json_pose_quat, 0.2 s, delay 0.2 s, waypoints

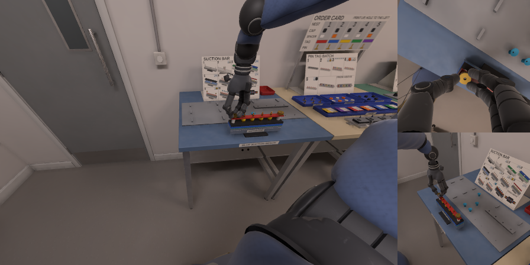R 530 -447 107, 0 0 -100, 10 -100 0, 15, tips 0 -20 176, 15 18 178, -15 17 178. Base. Camera 128 -47 430, 69 -36 -63, -47 -88 0
{"arm": {"position": [0.530, -0.447, 0.107], "rotation": [0.002, 0.999, 0.049, 0.000], "gripper": 0.015, "thumb": [0.000, -0.020, 0.176], "index": [0.015, 0.018, 0.178], "middle": [-0.015, 0.017, 0.178]}, "base": [0.000, 0.000, 0.000]}

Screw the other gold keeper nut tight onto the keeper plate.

{"arm": {"position": [0.534, -0.448, 0.108], "rotation": [0.001, 0.941, -0.337, 0.001], "gripper": 0.000, "thumb": [0.000, -0.010, 0.173], "index": [0.015, 0.011, 0.175], "middle": [-0.015, 0.011, 0.176]}, "base": [0.000, 0.000, 0.001]}
